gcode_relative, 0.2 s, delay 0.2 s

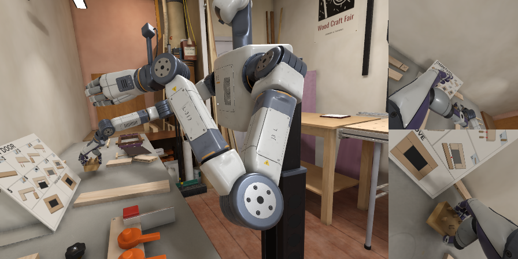R 720 -439 60, 1 -34 -94, 100 3 0, 55, tips 15 11 124, 20 81 125, 4 81 126, -13 81 122, -27 77 109. L 506 54 428, 26 -96 -4, -95 -26 15, 96, tips 15 12 123, 21 -106 124, 4 -106 125, -13 -107 122, -28 -104 102. Base. Camera 428 682 386, -24 -95 -18, -96 26 -8

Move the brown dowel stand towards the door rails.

T1 G91 G1 X1.8 Y-5.1 Z-17.3 A0.5 B-0.1 C-0.5 S39.8
